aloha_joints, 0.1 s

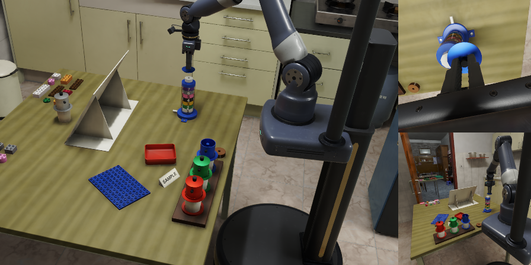R joints 31 42 80 0 58 -30, 484 -250 1006, 0 0 -100, -1 -100 0, 13. Torso joints 586. Base. Camera 309 1411 1813, 6 -82 -57, -99 -10 5
[0.534, 0.732, 1.392, 0.000, 1.016, -0.520, 0.12, 0.586, 0.000, 0.000, 0.000]

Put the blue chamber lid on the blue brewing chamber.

[0.454, 0.650, 1.534, 0.003, 0.960, -0.443, 0.10, 0.586, 0.000, 0.000, 0.000]
